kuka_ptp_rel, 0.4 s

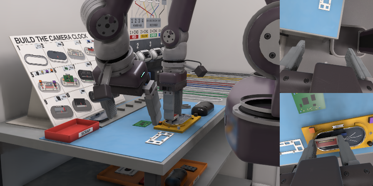R joints 10 12 36 116 0 16 -4, 338 -241 823, 0 0 -100, -11 -99 0, 50. L joints 0 -7 51 105 46 44 -134, 336 77 900, -5 -50 -87, -99 11 -1, 94. Torso joints 639. Base. Camera 71 734 1089, 35 -92 -20, -93 -35 0

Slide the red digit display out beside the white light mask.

R: PTP_REL {A1 -15.48, A2 5.37, A3 -2.44, A4 -6.97, A5 -0.45, A6 3.96, A7 15.93}
R: GRIP(45.2)
L: PTP_REL {A1 -0.06, A2 -0.05, A3 0.00, A4 0.05, A5 0.01, A6 -0.04, A7 0.04}
